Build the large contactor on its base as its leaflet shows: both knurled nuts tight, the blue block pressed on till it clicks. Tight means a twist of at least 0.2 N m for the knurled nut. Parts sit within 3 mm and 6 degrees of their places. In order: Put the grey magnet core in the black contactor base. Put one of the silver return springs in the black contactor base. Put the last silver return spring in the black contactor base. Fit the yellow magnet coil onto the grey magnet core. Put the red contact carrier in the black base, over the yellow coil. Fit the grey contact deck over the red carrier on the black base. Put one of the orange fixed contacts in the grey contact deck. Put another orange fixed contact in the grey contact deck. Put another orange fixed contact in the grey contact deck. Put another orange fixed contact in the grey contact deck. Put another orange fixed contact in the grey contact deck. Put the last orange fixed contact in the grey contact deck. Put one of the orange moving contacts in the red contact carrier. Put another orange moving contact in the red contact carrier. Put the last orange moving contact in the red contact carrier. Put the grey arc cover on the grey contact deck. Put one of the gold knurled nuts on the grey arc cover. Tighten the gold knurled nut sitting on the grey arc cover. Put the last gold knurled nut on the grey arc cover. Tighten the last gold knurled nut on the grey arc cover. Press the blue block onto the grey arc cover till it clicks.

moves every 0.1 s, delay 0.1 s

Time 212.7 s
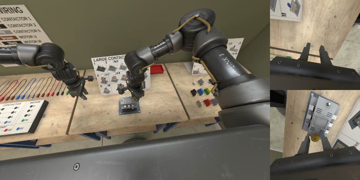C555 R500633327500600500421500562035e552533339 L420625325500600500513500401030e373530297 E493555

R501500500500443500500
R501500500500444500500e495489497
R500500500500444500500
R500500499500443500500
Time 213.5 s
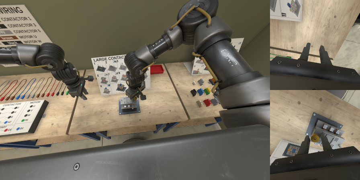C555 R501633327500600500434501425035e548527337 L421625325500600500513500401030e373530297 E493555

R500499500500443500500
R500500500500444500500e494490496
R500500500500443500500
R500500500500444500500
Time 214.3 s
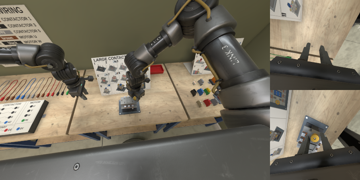C555 R500633327500600500578500437035e544520334 L421625325500600500513500401030e373530297 E493555

R500500500500443500500
R500500499500448500500
R500499500500466500500
hold
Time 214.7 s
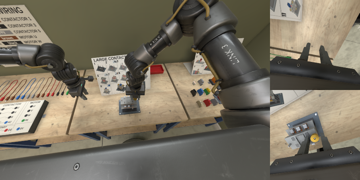C555 R501633327500600500600500507035e543518333 L421625325500600500513500401030e373530297 E493555

hold
hold
R500500500500500500480
hold
hold
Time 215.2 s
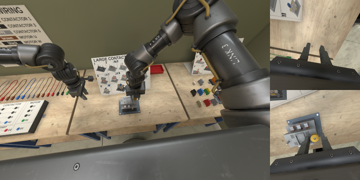C555 R500633327500600500599500513028e542518333 L421625325500600500513500401030e373530297 E493555

hold
hold
hold
R501500500500512500500
R501500500500534500500
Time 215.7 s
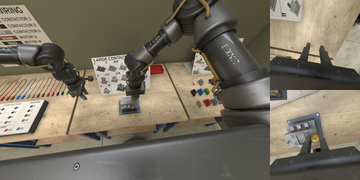C555 R500633327500600500599500512025e542518333 L421625325500600500513500401030e373530297 E493555

R501500500500550500500
R501500500500556500500e507508504
R501500500500557500500
R501500500500557500500
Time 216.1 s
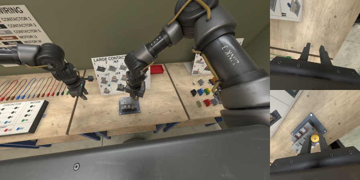C555 R500633327500600500589500454025e545520334 L421625325500600500513500401030e373530297 E493555

R501500500500557500500
R501500500500557500500e505507503
R501500500500557500500
R501500500500557500500
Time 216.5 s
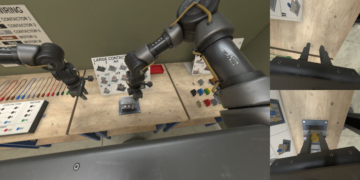C555 R500633327500600500528500404025e547524336 L421625325500600500513500401030e373530297 E493555

R501500500500557500500
R501500500500557500500e503508502
R501500500500556499500
R501500500500556499500
